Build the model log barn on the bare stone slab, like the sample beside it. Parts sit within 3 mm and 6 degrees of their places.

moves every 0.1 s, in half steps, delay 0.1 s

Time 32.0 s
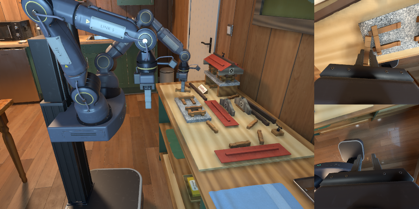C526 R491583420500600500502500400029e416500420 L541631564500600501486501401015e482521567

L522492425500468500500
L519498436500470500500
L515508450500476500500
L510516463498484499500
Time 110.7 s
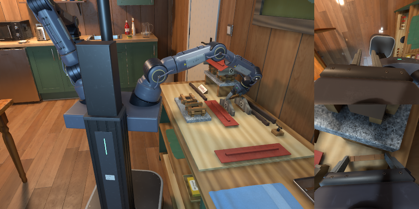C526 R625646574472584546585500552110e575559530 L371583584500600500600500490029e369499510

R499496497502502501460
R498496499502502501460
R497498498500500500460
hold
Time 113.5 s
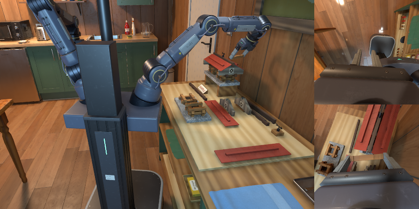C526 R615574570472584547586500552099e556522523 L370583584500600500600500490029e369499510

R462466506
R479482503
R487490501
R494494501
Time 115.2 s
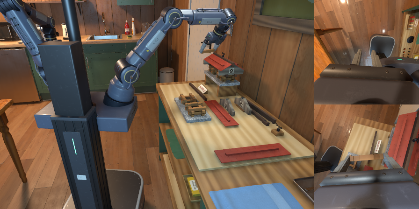C526 R569568572472584546586500552099e511517522 L329584585500600500600500490029e328499511

B497536500
B498520500
hold
hold
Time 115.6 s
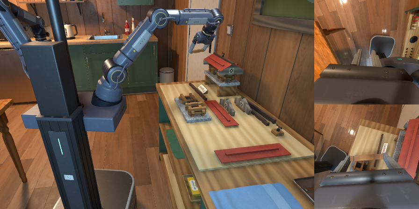C526 R558568572472584546586500552099e501517522 L318584585500600500600500490029e318499511

hold
R497498498
hold
hold
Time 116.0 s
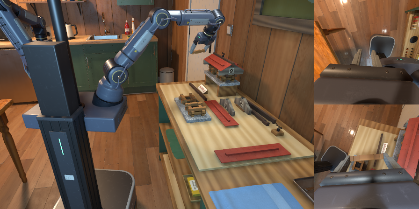C526 R559569572471584546586500552099e501517522 L320583585500600500600500490029e318499511

hold
hold
R491498492500506500500
R483502486500512500500
R469528474501520498500
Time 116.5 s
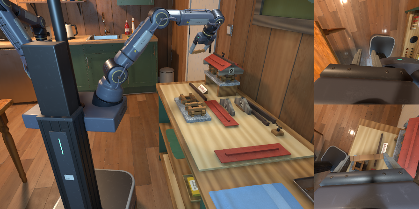C526 R558569571473584547587501549099e498514521 L320583585500600500600500490029e318499511

R459560465501528498500
R455580460500532500500
R458584462500530500500
R464586468500526500500
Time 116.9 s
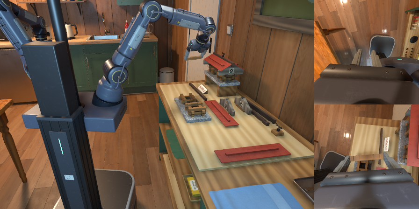C526 R550582565483584552595500531099e488506514 L319583585500600500600500490029e318499511

R471580475497520501500
R479578481497514501500
R487570487500510500500
R493566493
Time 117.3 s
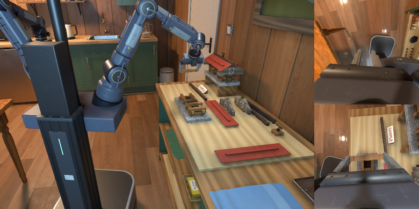C526 R545599560490584554598500518099e488506513 L319583585500600500600500490029e318499511

R495564497
R497558498
R498558499
R498556499
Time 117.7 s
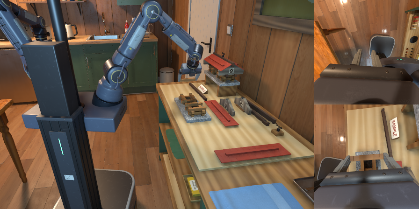C526 R544612560491584554599500516099e494511516 L320583585500600500600500490029e318499511

R498556499
R499548497
R498542499
R498532499
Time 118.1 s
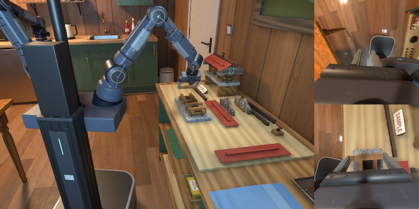C526 R544624559491584554599500517099e500516518 L320583585500600500600500490029e318499511

R498524499
R499516497
R498512499
R500508500
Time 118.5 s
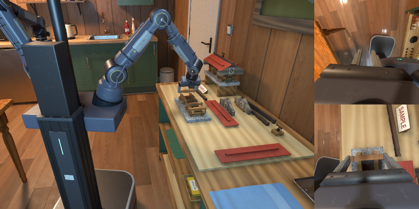C526 R544629559491584554599500517099e503518519 L320583585500600500600500490029e318499511

R498506499
R498504499
R498502499
hold
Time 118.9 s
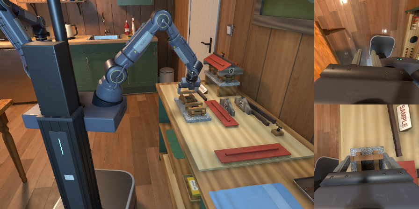C526 R544631560491584554599500516099e504519519 L320583585500600500600500490029e318499511

R499500497
hold
R498500499
hold
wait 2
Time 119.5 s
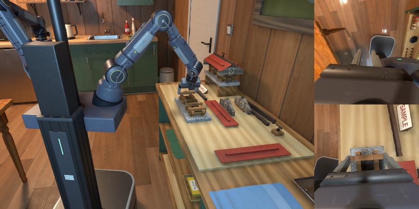C526 R544631560491584554599500516099e504519519 L320583585500600500600500490029e318499511

R499504502
R499508504
R499512504
R499512502
hold
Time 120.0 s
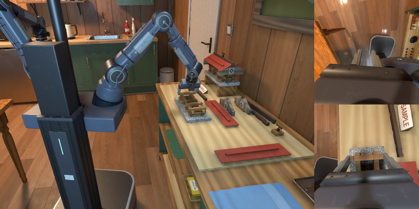C526 R544633561491584554599500517099e505521519 L320583585500600500600500490029e318499511

hold
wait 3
R498500499500500500511
hold
hold
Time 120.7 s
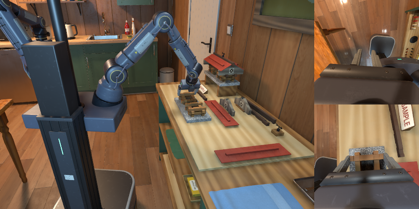C526 R544634560491584554599500516100e505521520 L320583585500600500600500490029e318499511

R498498499
R499488494
R500472486
R504466483498506499460
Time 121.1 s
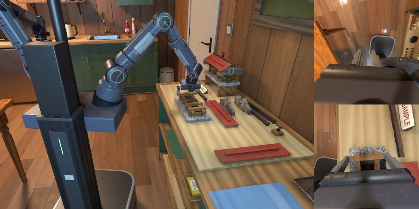C526 R544633560491584554599500516110e504519519 L320583585500600500600500490029e318499511

R509470490498516499460
R514480497497524501460
R516488498497530501500
R517494497496532499500
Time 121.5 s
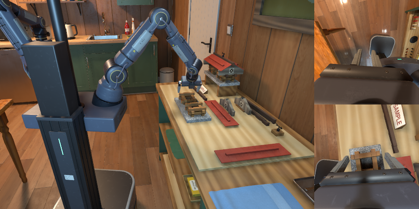C526 R547627558498585553600500504102e500516518 L320583585500600500600500490029e318499511

R517496497496532499460
R519496496496534499460
R517496497497534501460
R518496495497536501460
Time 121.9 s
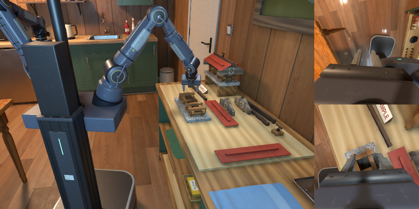C526 R551627558510586550598500480070e498514519 L320583585500600500600500490029e318499511

R518498495497536501460
R519498496497536501500
R519498496496538502500
R519498493496538502500
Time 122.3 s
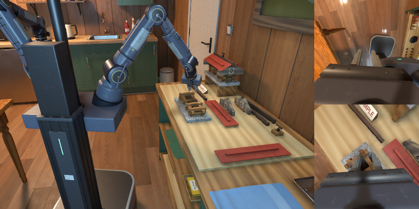C526 R555627557522587543589500454030e496513520 L320583585500600500600500490029e318499511

R518500495496538502500
R519500493496540502500
R518498495496538502500
R518498495496538502500
